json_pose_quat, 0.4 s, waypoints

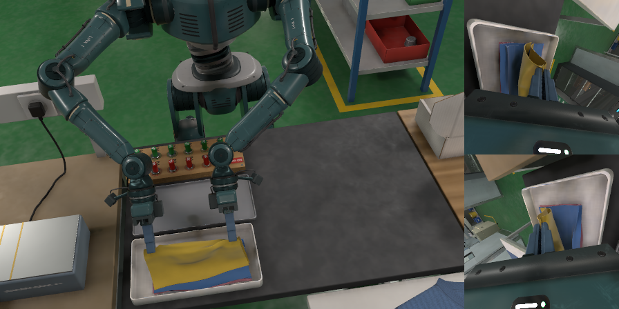R 623 -237 96, 64 1 -77, -77 1 -64, 2. L 626 -32 98, 66 0 -76, 76 -1 66, 3. Base. Camera 1317 -46 1097, -70 4 -72, 13 99 -7
{"right": {"position": [0.623, -0.237, 0.096], "rotation": [0.244, -0.663, 0.667, -0.237], "gripper": 0.002}, "left": {"position": [0.626, -0.032, 0.098], "rotation": [0.246, 0.666, 0.658, 0.249], "gripper": 0.003}, "base": [0.000, 0.000, 0.000]}

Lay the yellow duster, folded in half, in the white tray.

{"right": {"position": [0.604, -0.238, 0.080], "rotation": [0.230, -0.667, 0.672, -0.223], "gripper": 0.000}, "left": {"position": [0.606, -0.032, 0.081], "rotation": [0.230, 0.672, 0.664, 0.234], "gripper": 0.000}}
